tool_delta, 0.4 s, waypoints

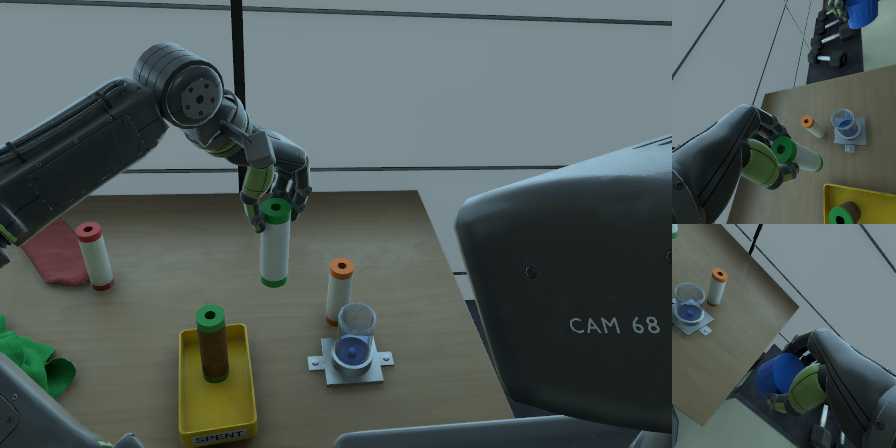R 314 459 473, 0 100 0, -31 0 95, 53, tips 15 14 124, 21 81 125, 4 82 125, -13 75 121, -28 78 109. L -44 419 532, -1 100 1, -74 0 -67, 30, tips 15 -22 124, 21 -68 126, 4 -67 125, -12 -61 122, -28 -64 109. Base. Camera 671, 5 63 78, 100 -8 0

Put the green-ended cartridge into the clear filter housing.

R499500500500500500485t501526495i499485498m500490498r500499500l500500500 L597435514500501500485t502479495i499514496m500506498r500499500l500500500 B500500500
